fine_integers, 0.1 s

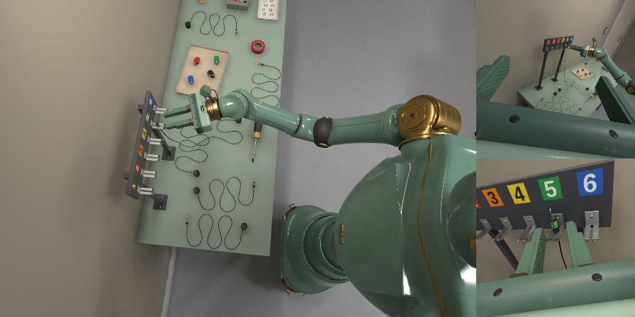R 674 -270 1168, 95 30 -11, 31 -95 0, 28. L 306 406 1388, 66 -75 -7, -75 -66 1, 110. Base. Camera 434 101 2043, 3 -30 -95, -99 -10 0
67441,-27030,116824,-21708,-3361,-19428,2762,30593,40569,138812,17841,-8052,16590,11000,0,0,0

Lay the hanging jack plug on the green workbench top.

69308,-26227,116479,-21713,-3302,-19426,2763,30545,40543,138834,17835,-8060,16594,11000,-3,6,0
